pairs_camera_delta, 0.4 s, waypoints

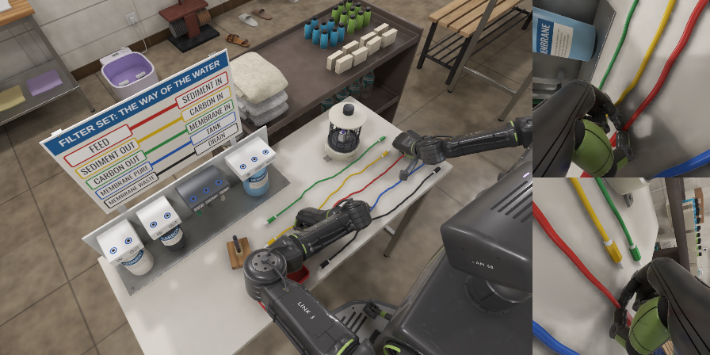R 493 -87 1178, 46 22 86, -61 -63 48, 0, tips 17 36 106, 19 51 107, 7 43 68, -9 40 60, -21 39 55. L 113 178 1025, -33 76 56, 62 62 -48, 0, tips 18 -35 106, 19 -50 107, 7 -44 68, -9 -40 61, -21 -39 55. Base. Camera 947, -7 -57 -82

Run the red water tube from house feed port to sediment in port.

R: position x=-21 y=-8 z=-32 rotation rx=-0.1 ry=-0.4 rz=-0.4 grip=+1 thumb thumb_x=+3 thumb_y=+21 thumb_z=-13 index index_x=+5 index_y=-20 index_z=-15 middle middle_x=+0 middle_y=+0 middle_z=-4 ring ring_x=-1 ring_y=+1 ring_z=-3 little little_x=+0 little_y=+1 little_z=-3 | L: position x=-10 y=-15 z=-28 rotation rx=+0.0 ry=+0.4 rz=+0.5 grip=+1 thumb thumb_x=+2 thumb_y=-21 thumb_z=-13 index index_x=+4 index_y=+20 index_z=-15 middle middle_x=+0 middle_y=+0 middle_z=-5 ring ring_x=+0 ring_y=-1 ring_z=-4 little little_x=+0 little_y=-1 little_z=-3 | base forward=+0 left=+0 turn_left=+0.0
